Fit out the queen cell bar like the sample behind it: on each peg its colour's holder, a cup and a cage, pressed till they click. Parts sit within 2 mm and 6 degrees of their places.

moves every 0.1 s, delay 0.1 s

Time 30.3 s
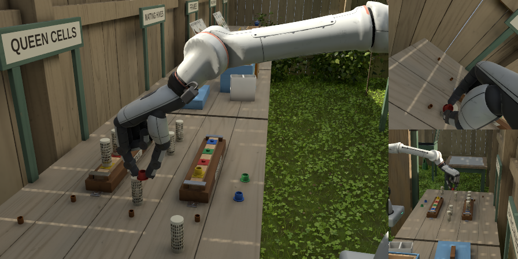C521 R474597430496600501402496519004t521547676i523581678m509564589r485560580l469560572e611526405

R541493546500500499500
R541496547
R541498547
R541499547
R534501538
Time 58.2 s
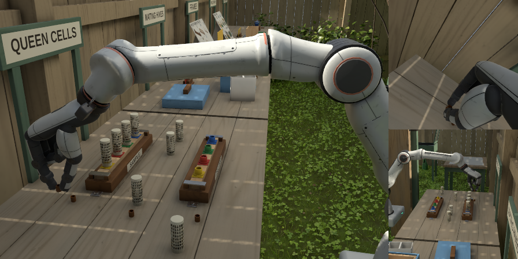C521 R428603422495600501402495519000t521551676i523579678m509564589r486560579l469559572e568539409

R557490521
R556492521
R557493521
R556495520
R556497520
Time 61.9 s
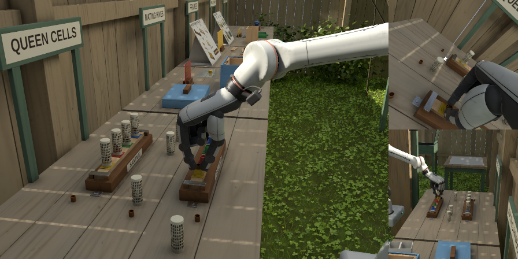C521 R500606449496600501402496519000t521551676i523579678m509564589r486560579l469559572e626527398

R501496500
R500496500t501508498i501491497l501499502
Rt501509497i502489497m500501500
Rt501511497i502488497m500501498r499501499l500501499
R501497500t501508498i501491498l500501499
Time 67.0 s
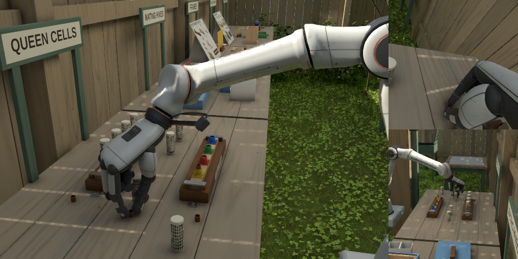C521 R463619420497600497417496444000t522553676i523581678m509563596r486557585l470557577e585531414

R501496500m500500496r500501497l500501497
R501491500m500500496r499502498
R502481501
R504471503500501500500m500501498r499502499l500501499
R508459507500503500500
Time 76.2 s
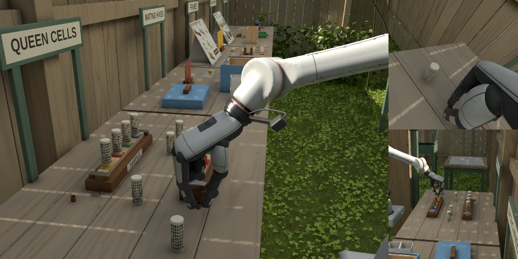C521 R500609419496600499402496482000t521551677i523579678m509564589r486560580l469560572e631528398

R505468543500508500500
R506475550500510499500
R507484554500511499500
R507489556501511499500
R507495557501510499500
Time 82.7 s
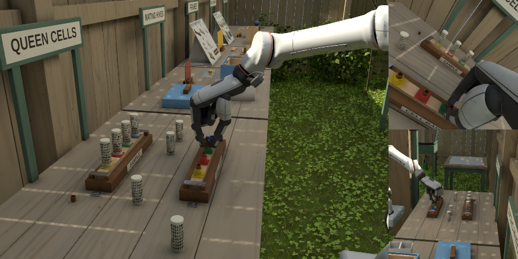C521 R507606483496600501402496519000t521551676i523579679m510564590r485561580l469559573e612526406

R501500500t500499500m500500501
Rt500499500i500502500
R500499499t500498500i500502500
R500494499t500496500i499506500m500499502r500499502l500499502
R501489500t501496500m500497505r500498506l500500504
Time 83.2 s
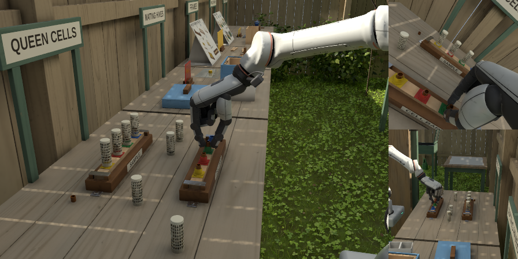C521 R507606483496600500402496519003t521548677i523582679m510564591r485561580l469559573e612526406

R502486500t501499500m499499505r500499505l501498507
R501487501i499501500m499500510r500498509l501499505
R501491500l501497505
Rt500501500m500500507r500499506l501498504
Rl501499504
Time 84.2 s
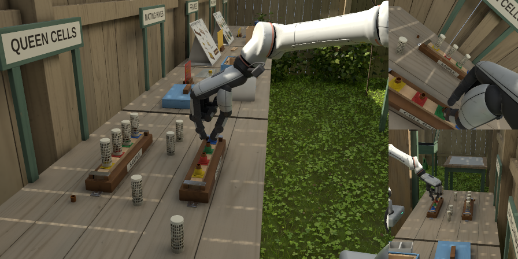C521 R507600483496600501402496519000t522552677i523579679m509562605r486557594l470556584e613526405

Rt499505500i500495499
R501500500t500505500
R501503500t500501500i500499500
R500507500t500503499
R500509500t500504499i500499500
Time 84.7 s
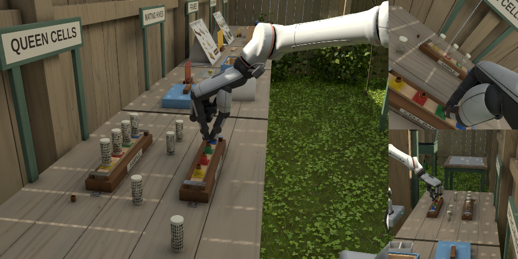C521 R507602483496600501402496519000t521555677i524574679m509562605r486557594l470556584e613526405

R500509500t500505499i500496499m500500498r500500498l501500498
R501508499t501506498i501494498m500500497r500500497l501500497
R501511499t501507498i501493498m500500496r500500496l500501497
R501513500t501508497i502488496m500500495r500500496l500500496
R501515500i501492498m500500496r500501496l500501497
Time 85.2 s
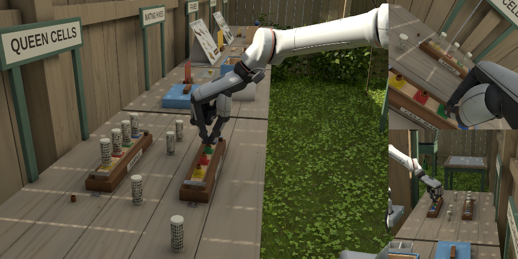C521 R507603483495600501402495519000t521556677i523573679m509562601r486557590l470556581e613526405

Rt501508498i502490497m500500497
R501514500t501508498r500501498l501501499
R501506500
R501498499
R501492499t500504498i500496498m500500501r500500501l500499501
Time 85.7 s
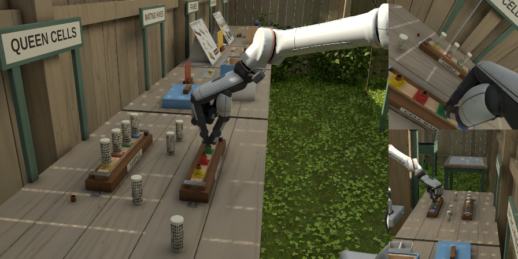C521 R507603483495600501402495519000t521556677i524572678m509562597r486558586l470557578e613526405

R500488499t500497499i499506500m500500505r500500503l501498504
R500486500t500492500i498516501m500500508r500498505l500498506
R500487500i498512500m500499505r500498504
R501491500i499507500m500500503r500500503
Rt500498500r500501502
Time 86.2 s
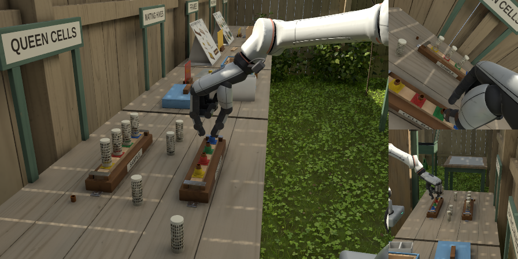C521 R507597483496600501402496519004t521548677i522585678m509561605r486556592l469555584e613526405

Rr500501502
hold
R499499499
R495498497
R490497494500502500500
R481495488500504500500
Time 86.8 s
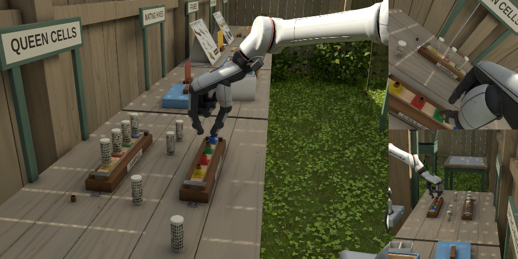C521 R506597482496600500402496520005t521547677i522585678m509562606r486557594l469555584e613526405

R472491482500507500500
R460488476500510500500
R451487471500513500500
R448488469501514500500
R448489468501514501500
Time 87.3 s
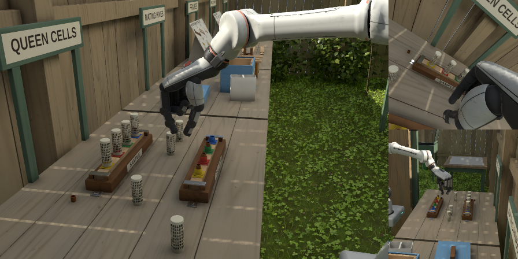C521 R486592470498600501407498537005t521547677i522585678m509562606r486557594l469555584e609526407

R447492468500514502500
R447496469500514501500
R448500469500513501500
R447504468500513501500
R449511470501512501500
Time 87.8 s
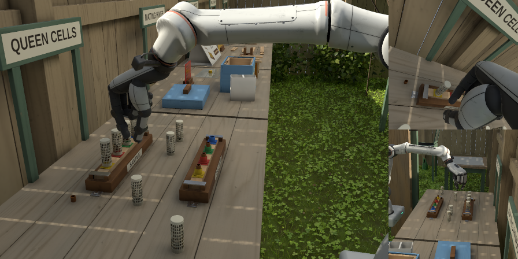C521 R457589453498600502420497560005t521547677i522585678m509562606r486557594l469555584e591529411

R450518470500512501500
R454526473500510501500
R459532476500507501500
R469533481500504501500
R479530487500502501500
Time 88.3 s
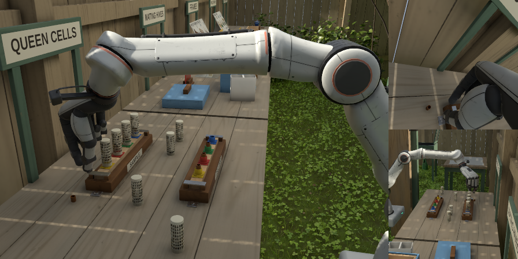C521 R432603438499600503433497574005t521547677i522585678m509562606r486557594l469555584e564541408

R488520494
R494513497500500501500
R499505499
hold
hold
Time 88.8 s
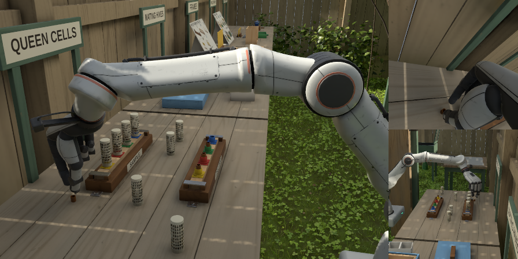C521 R427611435498600504434496575005t521547677i522585678m509562606r486557594l469555584e558546407

R501499501
hold
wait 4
R502506501
R502514501
R502517501
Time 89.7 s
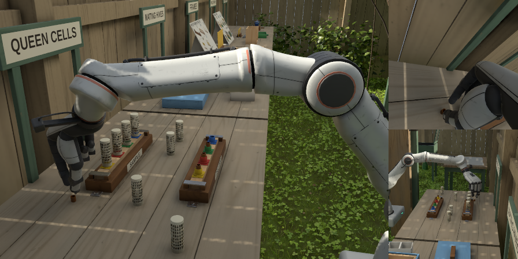C521 R427612435498600504434496575005t521547677i522585678m509562606r486557594l469555584e558546407

R501513500
R501508500
R501506500
hold
hold
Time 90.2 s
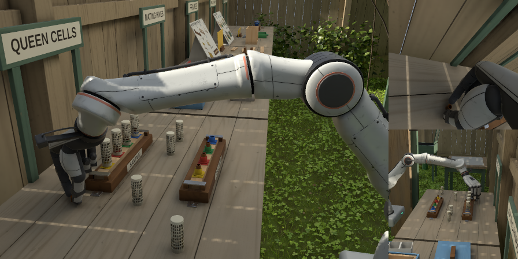C521 R427619435498600504434496575005t521547677i522585678m509562606r486557594l469555584e557546407

Rt500503500i500497500
Rt500505500i500495500
Rt500505500
R501500501t500505500i501495500
Rt500502499i500498499
Rt501505498i501494498m500500498r500500498l501501499
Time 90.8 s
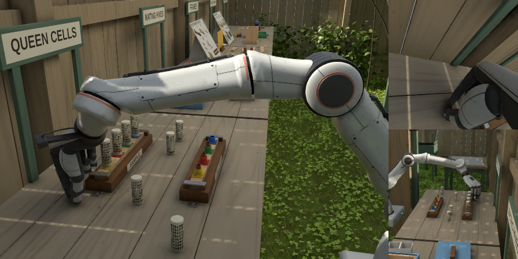C521 R427619435498600503434496575000t521551677i523581679m509562606r486557594l469555584e557546407

Rt501509497i502491497m500499495r500500496l501501496
Rt501510497i502491497r500500496
Rt501510497i501491497m500500495r500500496l501501496
Rm500500495r500500496l501501496
Rr500500496
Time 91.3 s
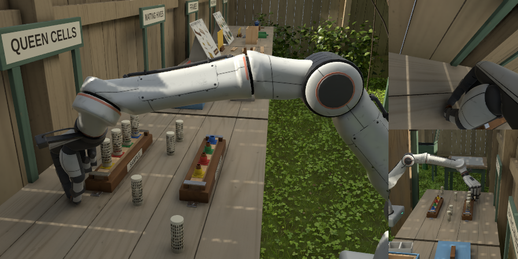C521 R427619435498600503434496575000t521552676i523579678m509561599r486557589l470557579e557546407

Rm500500496r500501496l500501497
Rm500500496r500501496l500501497
R501499500
R501496500m500500496r499501496l500501497
R501490501
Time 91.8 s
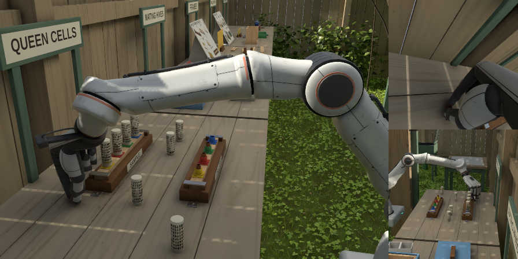C521 R427619435498600503434496575000t521552676i523580678m509562594r486558583l470558575e557546407

R503479502m500501497r499502498l500501498
R507469505
R514458510500498500500m500502498r500502499
R521452515500496500500
R530452522500493500500
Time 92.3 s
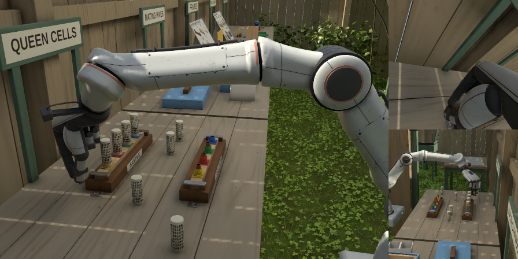C521 R432602439498600504432496573000t521552676i523580678m509564589r486560580l469559572e564541408

R537458528499491500500
R542467532499490500500
R545475534500489500500
R549481537500488500500
R549488537500488500500
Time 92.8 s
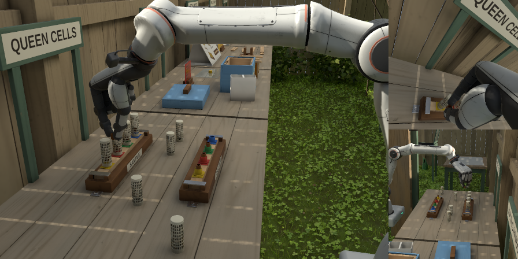C521 R452586454496600503420495559000t521552676i523580678m509564589r486561580l469559572e582532412

R551493538500487499500
R550498537500488499500
R550503538500488499500
R550506538500488499500
R549510537500489499500
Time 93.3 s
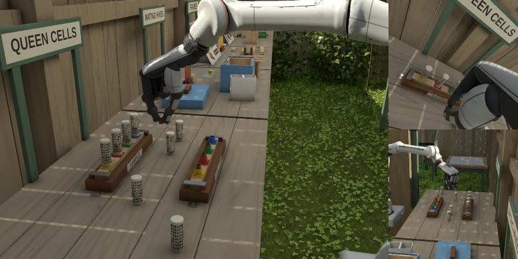C521 R481585477496600502407496537000t521552676i523580678m509564589r486561580l469559572e603527412

R549514536500490499500
R548518536500490499500
R545521535500491499500
R538522529500494499500
R529520521500497499500
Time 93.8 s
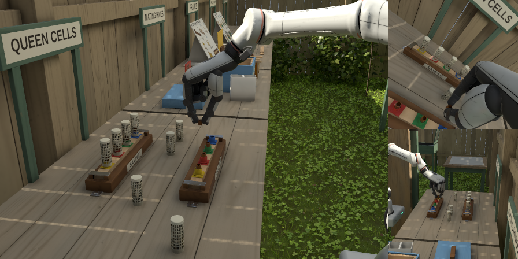C521 R504593495495600501402495521000t521552676i523580678m509564589r486561580l469559572e607527412

R519515513500498498500
R510509507
R504504503
R502501500
hold
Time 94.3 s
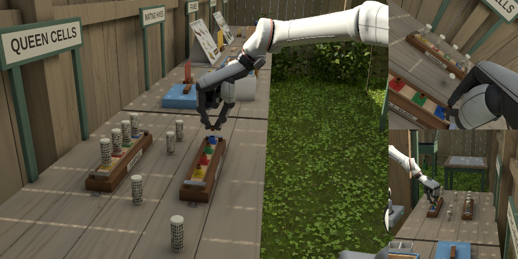C521 R511599500496600500402496519000t521552676i523580678m509564589r486561580l469559572e606527415

hold
hold
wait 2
R499500499
hold
R500499499
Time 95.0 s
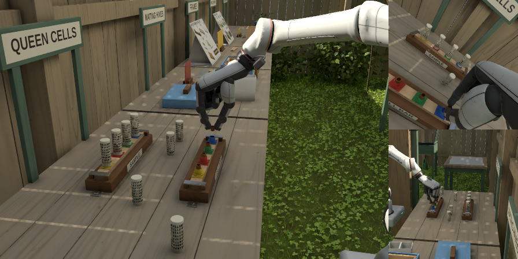C521 R511600500496600500402496519000t521552676i523580678m509564589r486561580l469559572e606527415

R501499499
hold
R501503500500500501500
R501508500500500502500
R501510500500500502500
R500509500
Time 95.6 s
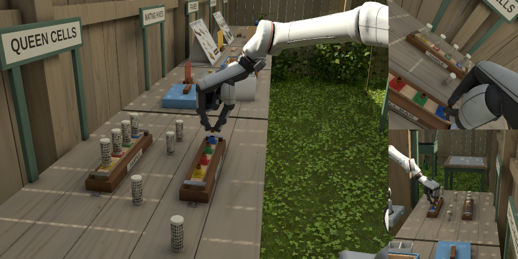C521 R511602500495600500402495519000t521552676i523580678m509564589r486561580l469559572e607527414

R500507500
R500505500
R501503500
R501503500
R501502499
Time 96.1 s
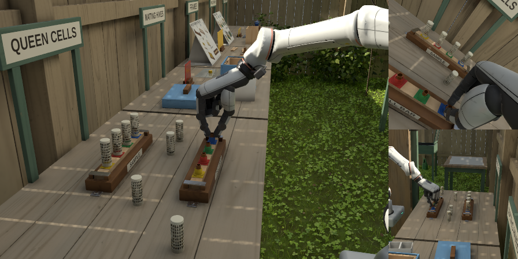C521 R511605500494600500402494519000t521552676i523580678m509564589r486561580l469559572e606527415

hold
hold
Rt501507498i501493498
R500500500t500502499i500498499
Rt500499500i500501500
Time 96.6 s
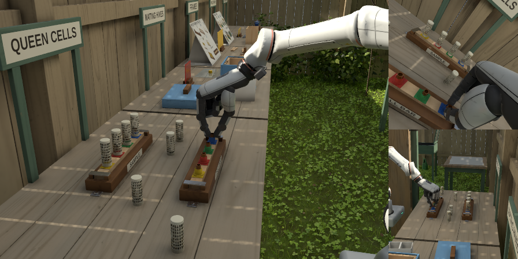C521 R511605500494600500402494519000t521552676i523580678m509564589r486561580l469559572e606527415

Rt500499500i500501500
Rt500498500i500502500
R501499499t500498500i499502500
R501494499t500497500i499503500
R501489499t500499500m500500501r500500501l500500501
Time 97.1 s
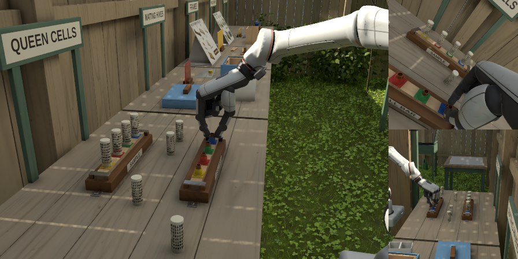C521 R511605500494600500402494519003t521549676i523582678m509564589r486561580l469559572e606527415

R500486500500500499500i500503500m500501505r500498506l500499502
R500487500500500498500m500498509r500498505l501497507
R500492499t501500500i500501500m500495508r500498509l501498504
Rm499498508l501498507
Rt500499500m499500507r500499507l501499506
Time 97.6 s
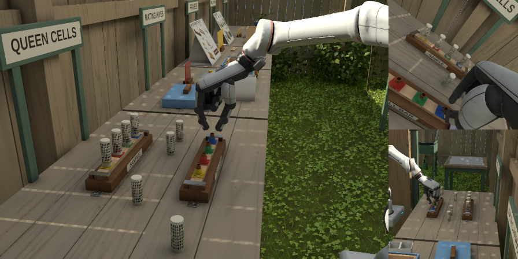C521 R511600500496600500402496519004t521548676i522586678m510562598r486558586l469557578e607527414

Rt500502500i500498500m499502506l501499506
Rt500504500i500495500
Rl500500501
Rt500504500i501495500
Rt500503500i501495500
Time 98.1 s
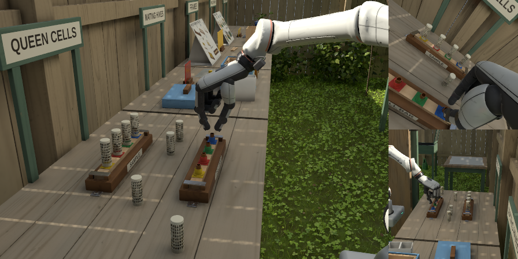C521 R511600500496600500402496519000t522551676i523581678m508562605r486557593l470555585e606527414

Rt500503500i501495500
Rt499503500i500495500
Rt499503500i500496500
R501500500t500504500
R501503500t500504500
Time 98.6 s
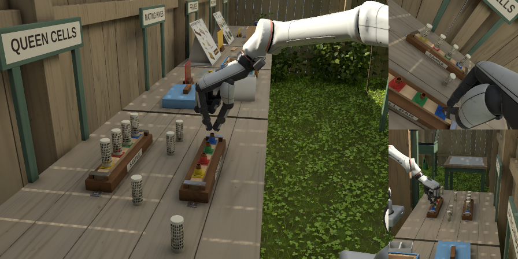C521 R511600500496600500402496519000t521555676i523575679m508562605r486557593l470555585e606527414

R501507500t501502499i501496499
R500509499t501503499i501494498m500500497r500500498l500501498
R500509499m501500495r500500496l501501496
R500508499t500504499r500500496
R501509500t500507498i501492498m500500496r500501496l500500497
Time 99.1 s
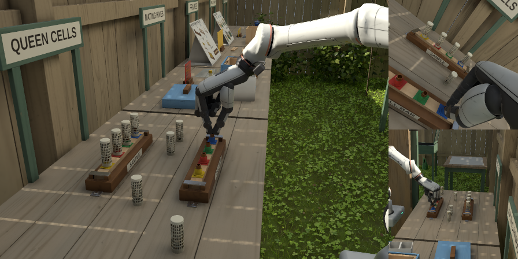C521 R511603500496600500402496519000t522556677i524574678m509562602r486557591l470556582e606527415

R501512500m500500497l500501498
R501514500m500500497r499501497l500501498
R501515499
R501513499
R501505500
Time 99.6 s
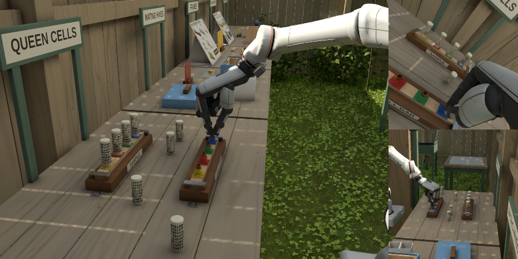C521 R511603500495600501402495519000t521556677i524572678m509562597r486558586l470557578e606527415

R501497500t501507498
R501492499t500503499i500498499m500500502r500500501l501499501
R501488499t500496499i499507500m500499505r500500503l501498504
R501486500t500492500i498512500m500500508l500498506
R501486500t500492500i498511500m500499505r500500503l500499504
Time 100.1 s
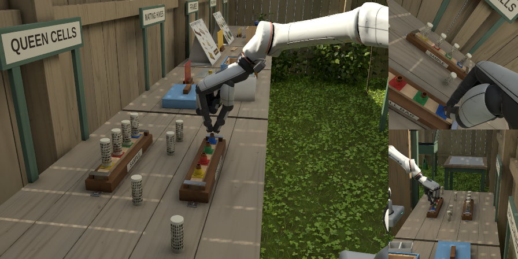C521 R511601500496600500402496519000t521555676i523574678m509562600r486558588l470556580e607527414

R500491499i499507500m500500503r500500503l500500502
Rr500500503l501500501
Rr500500503
Rr500499502
hold
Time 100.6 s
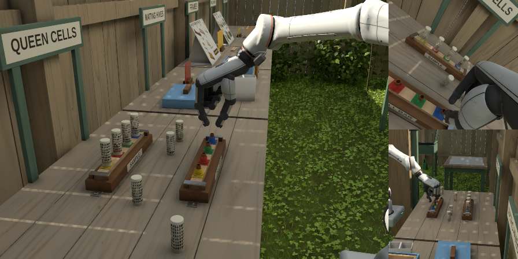C521 R511597500496600500402496519004t521548676i522585678m509562605r486558593l470555585e607527414

R500500496
R499501490
R496503481
R494505474
R494506471
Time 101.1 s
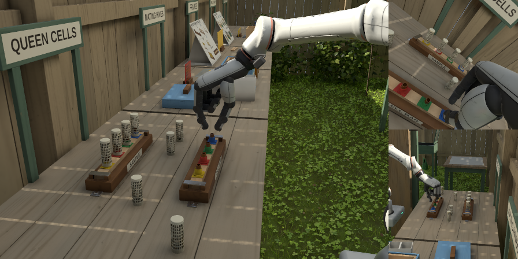C521 R509599493496600500402496519005t521547676i522585678m509562605r486557594l470555585e609526410

R495506472
R496505479
R497504487
R499507494
R500510498
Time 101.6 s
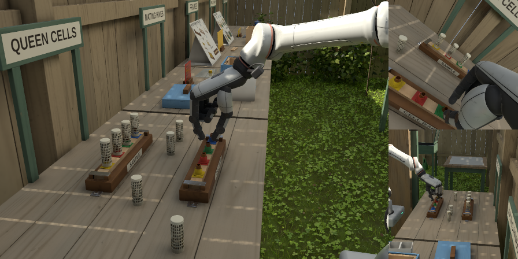C521 R507601483496600501402496519005t521547676i522585678m509562605r486557594l470555585e612526406

R501510500
R501507500
hold
R500500500
Rt500502500i500498500
Rt500504500i500496500
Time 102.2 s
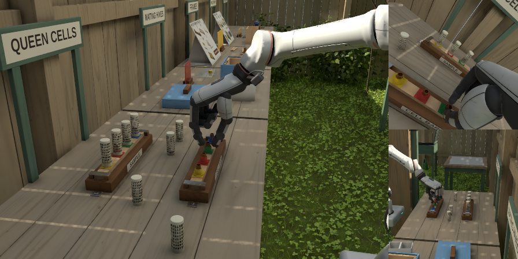C521 R507605483496600500402496519005t521547676i522585678m509562605r486557594l470555585e612526406

Rt500504500i500496500
Rt500504500i500495500
Rt500499500i501495500
Rt500502499i500498499
Rt501506498i501495498m500500497r500501497l500501498
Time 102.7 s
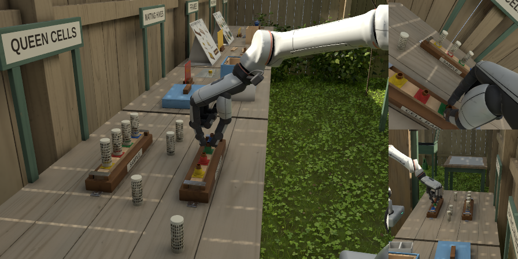C521 R507605483496600500402496519000t521550677i523580679m509562605r486557594l470555585e612526406

Rt501510497i501492496m500499495r500500496l501501496
Ri502491497r500500496
Rm500500495r500500496l501501496
R501497499t501509498m500500495r500500496l501501496
Rm500500496r500501496
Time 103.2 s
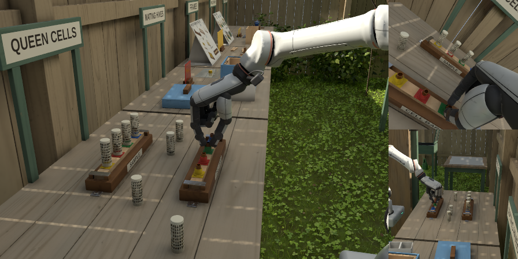C521 R507605483496600500402496519000t521552676i523580678m509561599r486557588l470557579e612526406

Ri501491497m500500496r500501496l500501497
R500498500m500500496r500501496l500501497
Rm500500496r500501496l500501497
Rt501506498i501493498
Rt500502499i500498499m500500501r500500501l500500501
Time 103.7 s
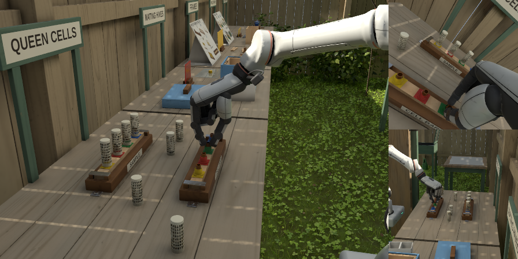C521 R507605483496600500402496519000t521552676i523580678m509562593r486558582l470558574e612526406

R500499499t500499500i500501500m500500503r500499503
R501500499t500499500i500502500m500500502
R501500500t500499500i500502500r500500501
Rt500498500i499502500
R500499500i499502500
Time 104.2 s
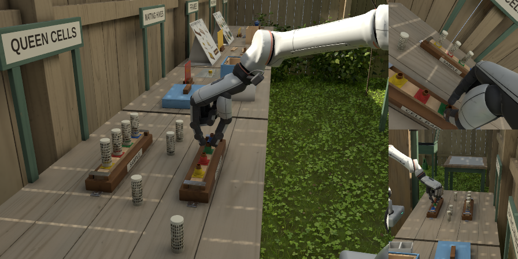C521 R507605483496600500402496519001t521550676i523582678m510562595r486558584l469558576e612526406

R500495500t500493500i499508500m500500503r500499503l501499503
R499491502t500488500i499513500m499502505r500499506l501497504
R496487510t500486500i499515500m499501506r500500506l501498504
R491486521m499501505r499501505l501498504
R484488534m500500503r499500503l500500502
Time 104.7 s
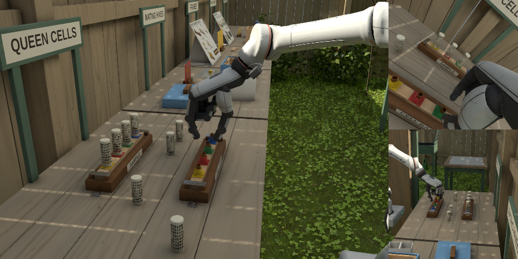C521 R506601486496600501402496519023t521536676i522597678m509563601r486557590l470555580e611526407

R480491542m500500503r500500503l500500503
R478494546
R478497547m500499502r500500501l500500502
R478499547m500499502
R479499545
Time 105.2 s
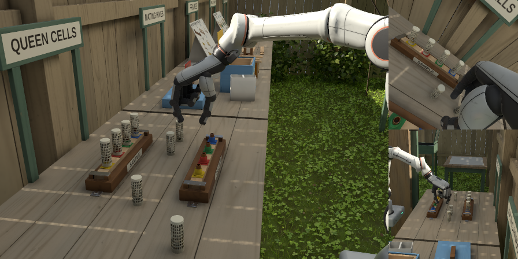C521 R494597510497600500402497519027t521533676i522600678m509562605r486557594l470555584e596530426

R482499538
R486499530
R491499520
R495499512
R498499504
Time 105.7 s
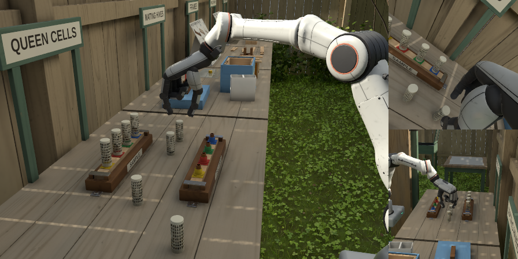C521 R486598527497600500402497519026t521533676i522600678m509561605r486557594l469555584e584540443

R500498500
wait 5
R501498499
hold
hold
hold
